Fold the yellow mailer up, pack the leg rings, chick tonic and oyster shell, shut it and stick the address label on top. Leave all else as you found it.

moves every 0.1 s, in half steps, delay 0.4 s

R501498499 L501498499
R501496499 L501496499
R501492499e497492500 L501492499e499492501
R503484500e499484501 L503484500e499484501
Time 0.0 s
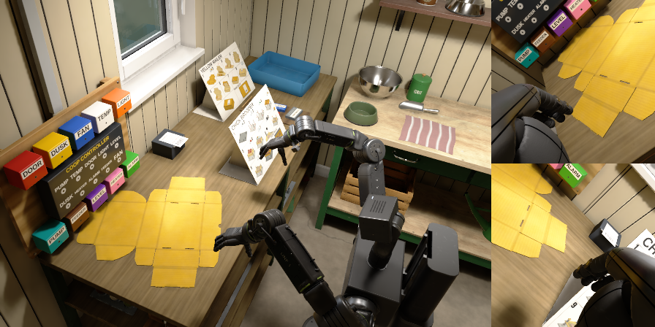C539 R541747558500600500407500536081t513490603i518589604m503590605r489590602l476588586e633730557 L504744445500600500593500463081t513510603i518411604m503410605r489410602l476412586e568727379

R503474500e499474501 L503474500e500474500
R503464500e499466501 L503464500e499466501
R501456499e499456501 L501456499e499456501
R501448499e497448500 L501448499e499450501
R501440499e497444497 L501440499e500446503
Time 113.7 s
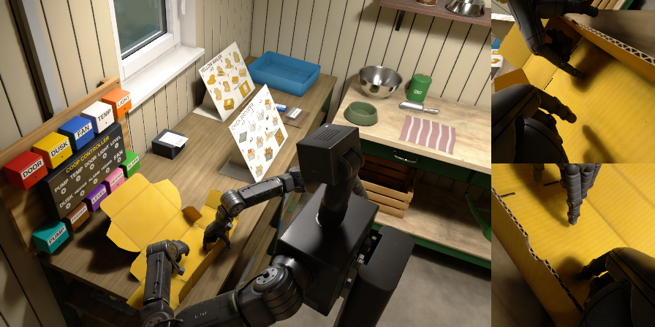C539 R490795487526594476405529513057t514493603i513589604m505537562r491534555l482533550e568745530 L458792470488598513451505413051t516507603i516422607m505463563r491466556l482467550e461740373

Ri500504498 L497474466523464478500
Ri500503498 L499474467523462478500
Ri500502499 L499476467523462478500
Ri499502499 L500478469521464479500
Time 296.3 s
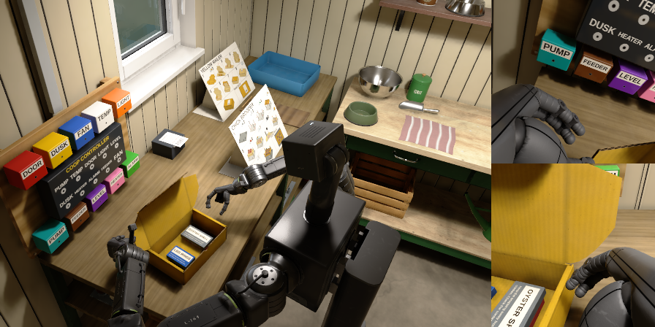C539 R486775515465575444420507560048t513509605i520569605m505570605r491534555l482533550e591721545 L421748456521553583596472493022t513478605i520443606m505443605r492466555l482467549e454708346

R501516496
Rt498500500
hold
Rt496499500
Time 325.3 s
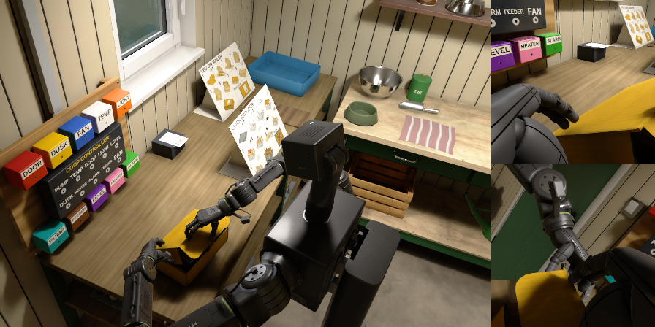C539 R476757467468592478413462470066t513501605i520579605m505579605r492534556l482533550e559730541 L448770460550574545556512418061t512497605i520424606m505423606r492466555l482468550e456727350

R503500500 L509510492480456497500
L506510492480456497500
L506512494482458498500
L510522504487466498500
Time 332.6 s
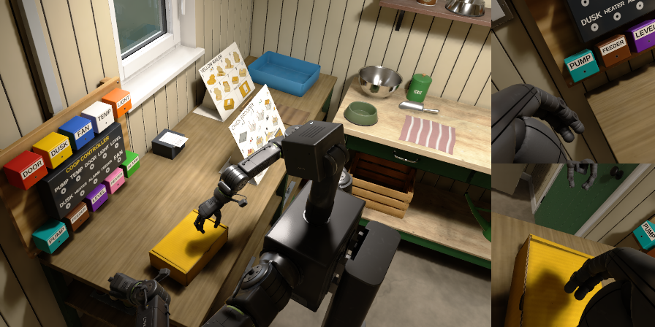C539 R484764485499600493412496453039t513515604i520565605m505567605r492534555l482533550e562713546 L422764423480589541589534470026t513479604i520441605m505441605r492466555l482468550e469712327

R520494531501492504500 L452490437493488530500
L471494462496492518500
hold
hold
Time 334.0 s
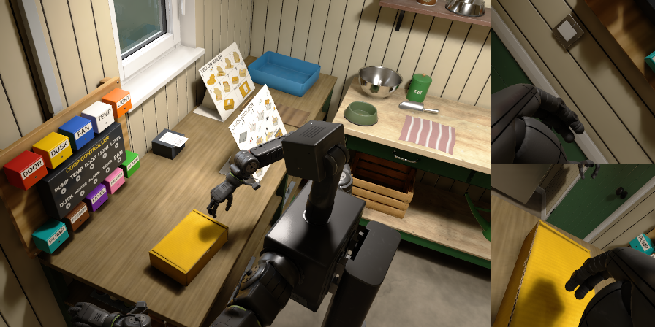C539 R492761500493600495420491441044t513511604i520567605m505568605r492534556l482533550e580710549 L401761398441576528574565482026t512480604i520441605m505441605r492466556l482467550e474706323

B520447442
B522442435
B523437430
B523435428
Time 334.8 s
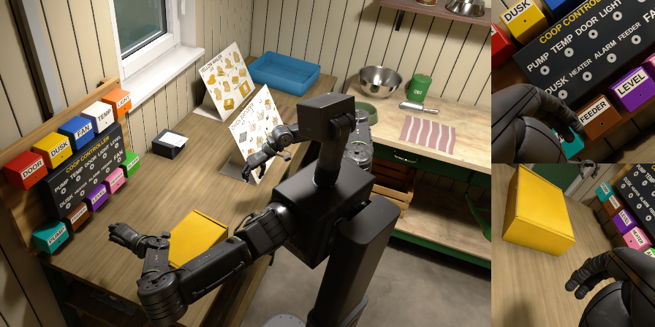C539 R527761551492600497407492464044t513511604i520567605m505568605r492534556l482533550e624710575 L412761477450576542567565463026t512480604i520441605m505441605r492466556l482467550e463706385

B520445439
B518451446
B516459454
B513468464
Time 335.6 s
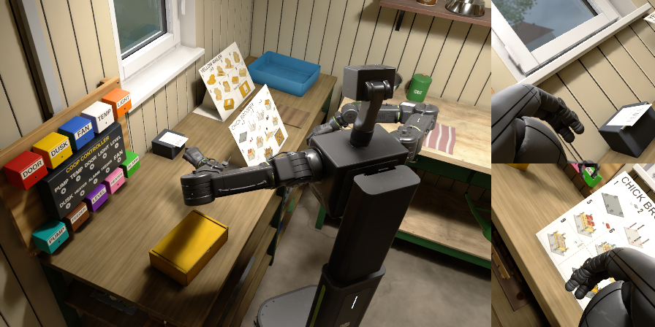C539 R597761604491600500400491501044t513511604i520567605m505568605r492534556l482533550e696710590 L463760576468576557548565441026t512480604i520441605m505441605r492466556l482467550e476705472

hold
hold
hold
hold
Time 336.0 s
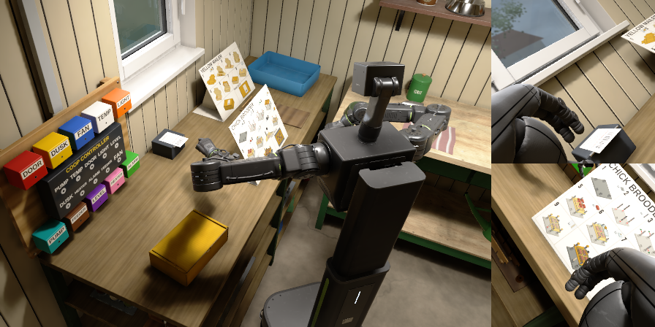C539 R607761608491600500401491506044t513511604i520567605m505568605r492534556l482533550e705710590 L472760588471576559545565439026t512480604i520441605m505441605r492466556l482467550e480705483

hold
hold
hold
L491502514503498503500
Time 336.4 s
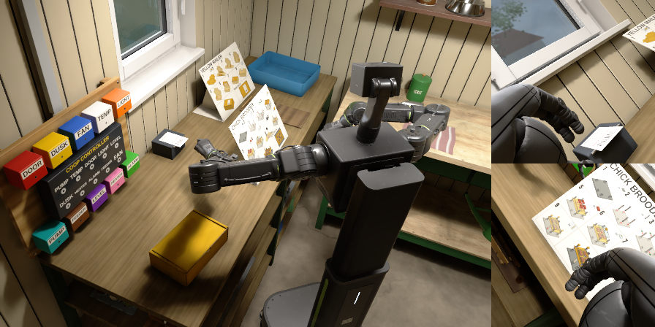C539 R606761608491600500401491506044t513511604i520567605m505568605r492534556l482533550e705710590 L471761587472576559546565439026t512480604i520441605m505441605r492466556l482467550e480706483

L481506532504496507500
L464512561507492513500
L450518583510490518500
L441522597513488521500
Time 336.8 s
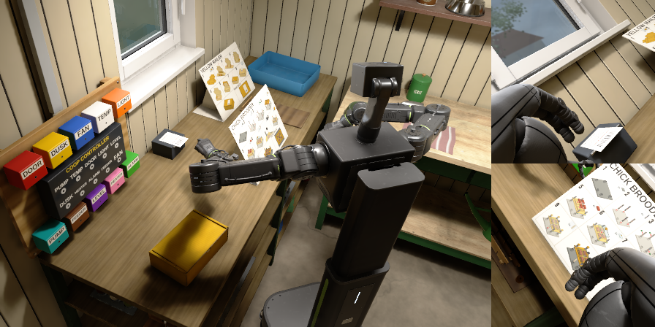C539 R607761608491600500401491506044t513511604i520567605m505568605r492534556l482533550e705710590 L471760587472576559546565439026t512480604i520441605m505441605r492466556l482467550e480706483

L441522600514488523500
L451518584511488520500
L464512563510490516500
L479506535
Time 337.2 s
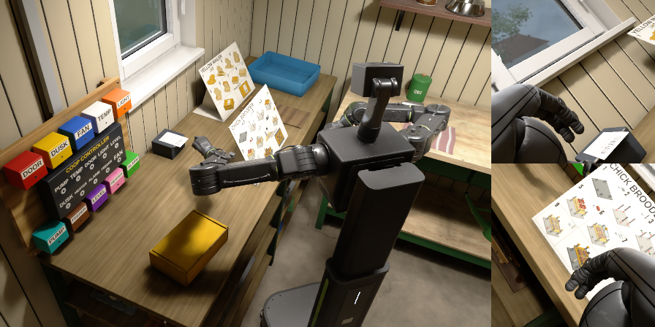C539 R607761608491600500401491506044t513511604i520567605m505568605r492534556l482533550e705710590 L466762596465572560544569443026t512480604i520441605m505441605r492466556l482467550e480714489

hold
hold
hold
hold
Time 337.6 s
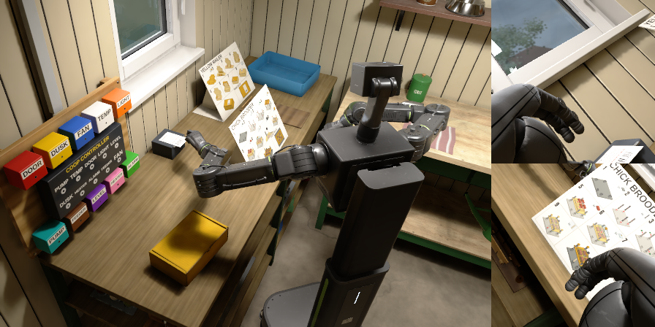C539 R606761608491600500401491506044t513511604i520567605m505568605r492534556l482533550e705710590 L456766611454563562539577450026t512480604i520441605m505441605r492466556l482467550e482728502

hold
hold
L503496500
hold
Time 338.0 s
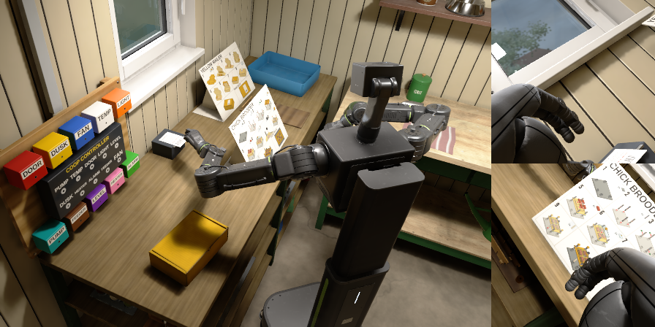C539 R607761608491600500401491506044t513511604i520567605m505568605r492534556l482533550e705710590 L455766613452562562538579452026t512480604i520441605m505441605r492466556l482467550e483730504

hold
L503498500
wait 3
L499510501503500503500
L494526506507500507500
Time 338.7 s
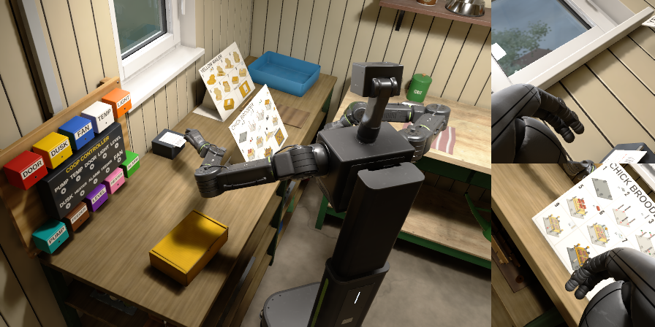C539 R607761608491600500401491506044t513511604i520567605m505568605r492534556l482533550e705710590 L455766613452562562538579452026t512480604i520441605m505441605r492466556l482467550e483730504

L490548513514500511500e521542533
L487566518518500516500e531556548
L484570524521498516500
L481566527518500516500
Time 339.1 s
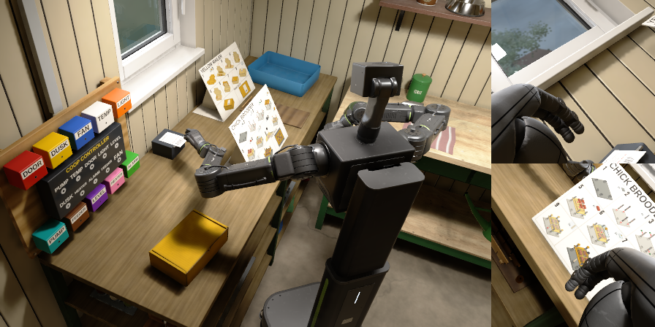C539 R607761608491600500401491506044t513511604i520567605m505568605r492534556l482533550e705710590 L455767614451561563538579452026t512480604i520441605m505441605r492466556l482467550e483730504

L477544531514500511500
L476524535
L474508537
L474502534501498501500
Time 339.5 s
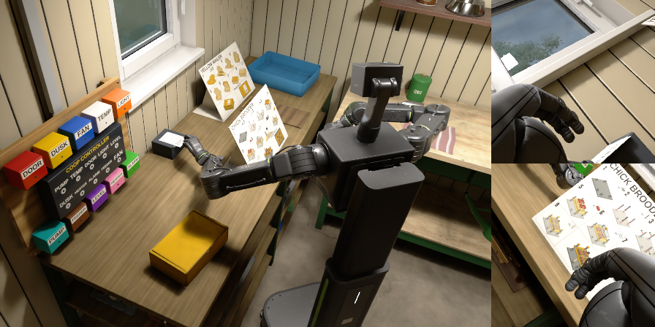C539 R607761608491600500401491506044t513511604i520567605m505568605r492534556l482533550e705710590 L452777617447550568531587461026t512480604i520441605m505441605r492466556l482467550e487738511

L479498527
L484498518
L493498510500500500500
hold
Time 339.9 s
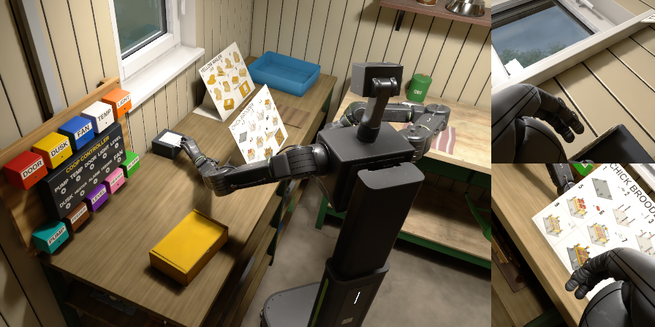C539 R607761608491600500401491506044t513511604i520567605m505568605r492534556l482533550e705710590 L447782624445544571527590465026t512480604i520441605m505441605r492466556l482467550e494744521

hold
hold
Lt500497500i500502500m500503500
Lt500495500i500504500m500505500
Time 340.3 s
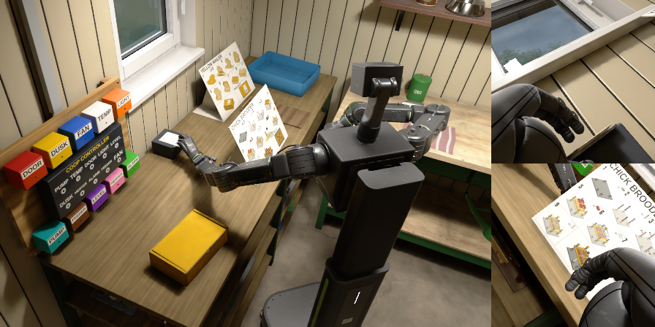C539 R607761608491600500401491506044t513511604i520567605m505568605r492534556l482533550e705710590 L445782627445544571527590466026t512480604i520441605m505441605r492466556l482467550e497745528

Lm500505500
Lt500496500i500504500m500506500
Lt500497500i500504500m500506500
Lt500497500i500504500m500506499
Lt500496500i500504500m500506499
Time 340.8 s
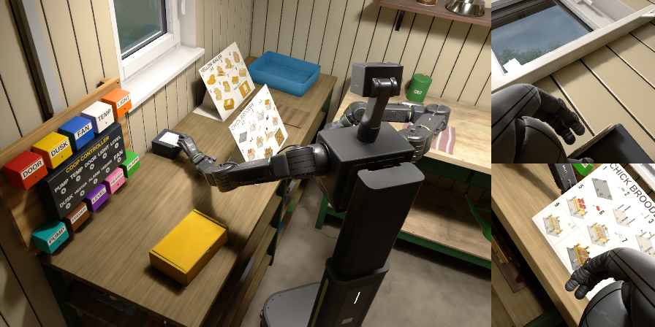C539 R607761608491600500401491506044t513511604i520567605m505568605r492534556l482533550e705710590 L445782627445544571527590465020t513477604i520444605m505445606r492466556l482467550e497745528

Lt500496500i500504500m500505500
Lt500496500i500504500m500504500
Lt500496500i500505500m500501500
Lt500496500i500505500m500499500
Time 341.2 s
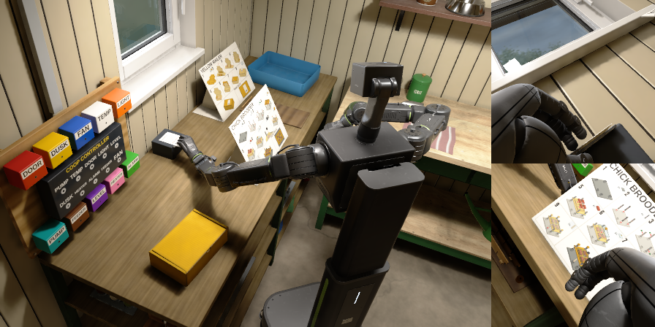C539 R607761608491600500401491506044t513511604i520567605m505568605r492534556l482533550e705710590 L445782627445544571527590465011t513473604i520449605m505452605r492466556l482467550e497745528

Lt500496500i500505500
Lt500495500i500502500
Lt500499499m500502499
Lt500494497i499504498m500504498r500500498l500500499
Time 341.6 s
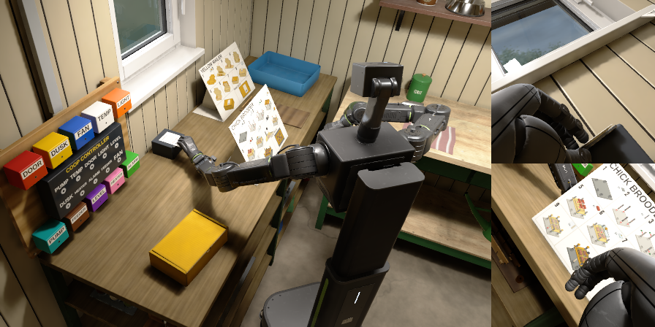C539 R607761608491600500401491506044t513511604i520567605m505568605r492534556l482533550e705710590 L445782627445544571527590466002t513469604i520454605m505454606r492466556l482467550e497745528

Ll500500498
L501496499m500503499r500500497
L503492494t501494499l501500498
L506486492i499504499r500500498l501500498
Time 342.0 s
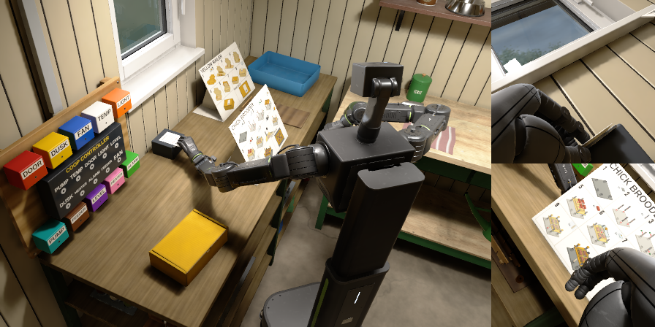C539 R607761608491600500401491506044t513511604i520567605m505568605r492534556l482533550e705710590 L445782627445544571527590466001t513468605i520455606m505454605r492466556l482467550e497745528

L510474487r500500498
L514460483499500499500
L519442476497500497500i499505498r499499498l500499498
L517430472496500496500
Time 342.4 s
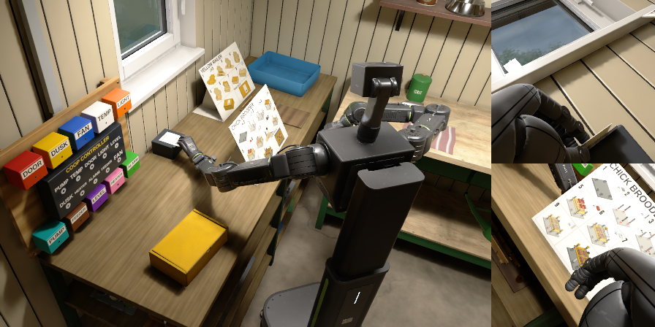C539 R607761608491600500401491506044t513511604i520567605m505568605r492534556l482533550e705710590 L445781627444544571527590466000t513467604i520455605m505455605r492466553l482467548e496745528

L517420466494500494500
L517416458492502494500
L524416445492502494500
L534422435492504494500e462428422
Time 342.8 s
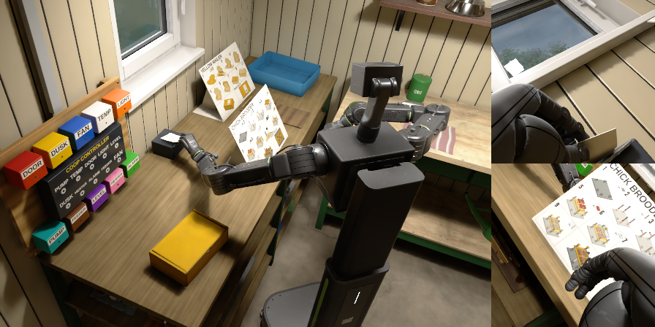C539 R607761608491600500401491506044t513511604i520567605m505568605r492534556l482533550e705710590 L447775624445545570528589465000t513466604i520457605m505455605r492466551l482466546e492742521

L550438425494506494500e469428423
L563456418496508496500e477428425
L574474413497510497500
L578484409499512499500
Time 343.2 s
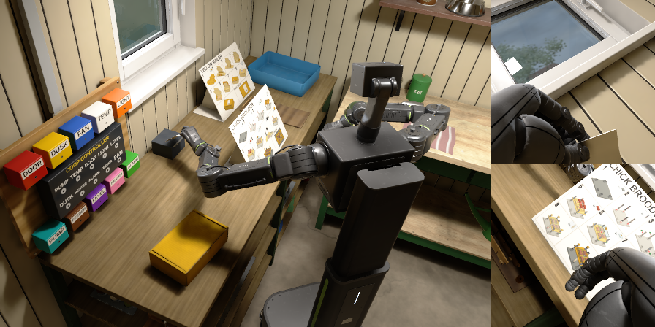C539 R607761608491600500401491506044t513511604i520567605m505568605r492534556l482533550e705710590 L450761617447550568531586460000t513466604i520457605m505455605r491466550l482466545e485734509

L581488409499512499500
L581488412499512499500
L570490423499510499500i499502499r500499499
L554492441500508500500
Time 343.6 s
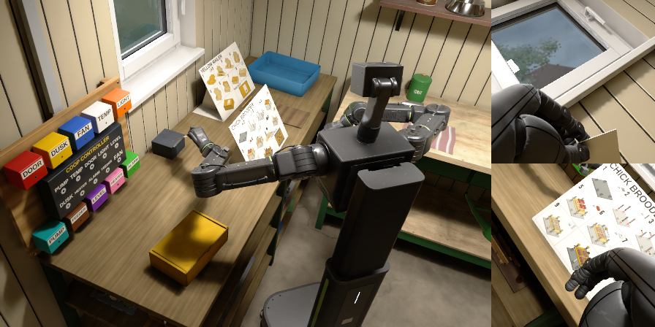C539 R607761608491600500401491506044t513511604i520567605m505568605r492534556l482533550e705710590 L461754603451554569531584456000t513466604i520457605m505455605r491466550l482466545e480722496

L533496465
L514498483
hold
hold
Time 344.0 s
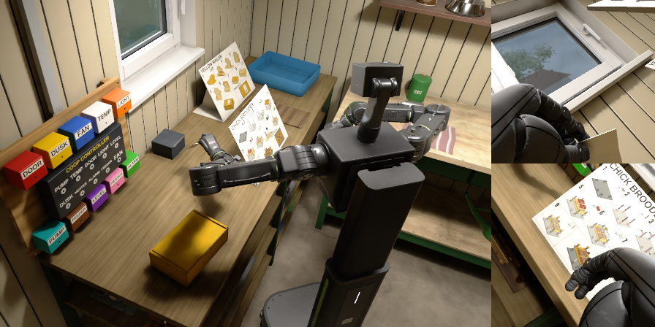C539 R607761608491600500401491506044t513511604i520567605m505568605r492534556l482533550e705710590 L474752589456555571529584454000t513466604i520456605m505455605r491465550l482466545e480711486

hold
hold
B497504506
B493511518
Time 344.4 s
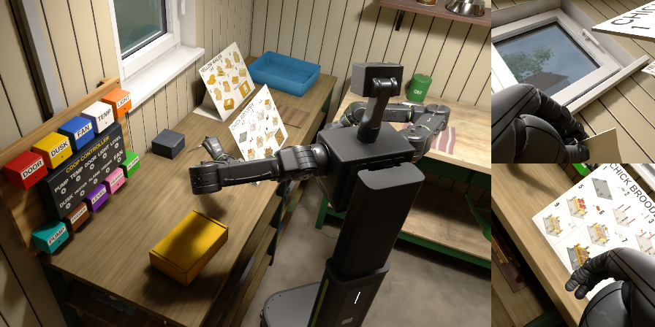C539 R607761608491600500401491506044t513511604i520567605m505568605r492534556l482533550e705710590 L476752586457555572528584453000t513466604i520456605m505455605r491465549l482466545e480708484

B487519531
B481527543
B476534554
L497500491 B472539564
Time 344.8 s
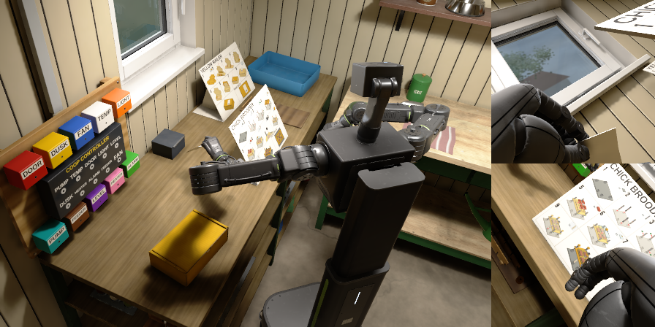C539 R605761608491600500400491504044t513511604i520567605m505568605r492534556l482533550e704710590 L475752585456555571528584453000t513466604i520456605m505455605r491465549l482466545e480708482

B468543571
B465546576
B464547579
B464547580
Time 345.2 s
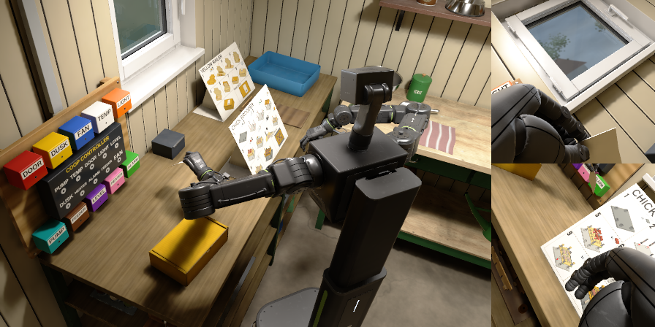C539 R582761594491600499401491491044t513511604i520567605m505568605r492534556l482533550e686710590 L456752554447554565534584458000t513466604i520456605m505455605r491465549l482466545e475708457

B465547579
B466545575
B469541569
B473537561
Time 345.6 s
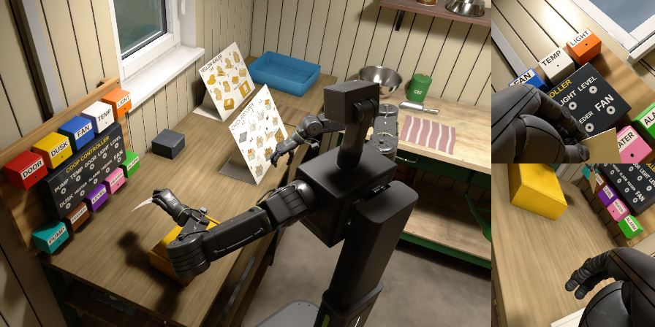C539 R548761565492600497405491470044t513511604i520567605m505568605r492534556l482533550e651710585 L435752498434554552543584467000t513466604i520456605m505455605r491465549l482466545e474708410

B478531552
B483524540
B488517528
B494509514
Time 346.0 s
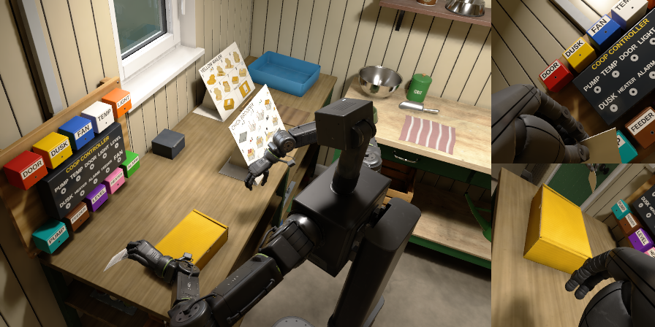C539 R523761531493600496414492450044t513511604i520567605m505568605r492534556l482533550e619710572 L426752442425554537549584476000t513466604i520456605m505455605r491465549l482466545e484708363

hold
hold
hold
hold
